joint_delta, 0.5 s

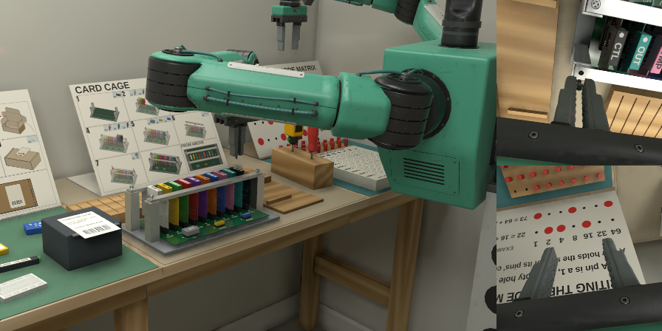R joints 122 41 -111 68 -68 100 -143, 683 -363 347, 0 0 -100, 21 98 0, 50. L joints 97 35 -95 110 -85 87 -117, 527 108 140, 1 0 -100, 21 98 0, 8. Torso joints 567. Base. Camera -333 1298 549, 54 -79 -29, -82 -58 3

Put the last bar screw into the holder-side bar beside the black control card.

R501499500498500501499500 L494505491506498491495492 T498 B500500500
